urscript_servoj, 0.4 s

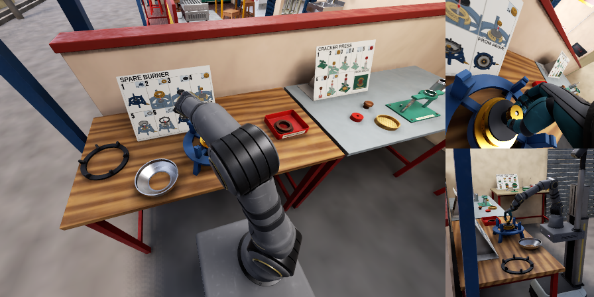R joints -45 19 -33 98 -28 55 84, 517 48 963, 0 2 -100, 58 -82 -1, 22, tips 12 22 104, 18 57 105, 3 56 105. Torso joints 489. Base. Camera 13 139 1456, 62 -17 -77, -27 -96 0
servoj([-0.7887, 0.3390, -0.5717, 1.7038, -0.4962, 0.9671, 1.4702])
rq_move(185)
set_thumb([0.012, 0.022, 0.104])
set_index([0.018, 0.057, 0.105])
set_middle([0.003, 0.056, 0.105])
set_torso([0.489])
set_base([0.000, 0.000, 0.0000])

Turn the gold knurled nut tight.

servoj([-0.6649, 0.7536, -0.6212, 1.1342, -0.1696, 1.6419, 2.0058])
rq_move(233)
set_thumb([0.014, 0.042, 0.097])
set_index([0.017, 0.044, 0.101])
set_middle([0.004, 0.051, 0.103])
set_base([0.000, 0.000, -0.0001])
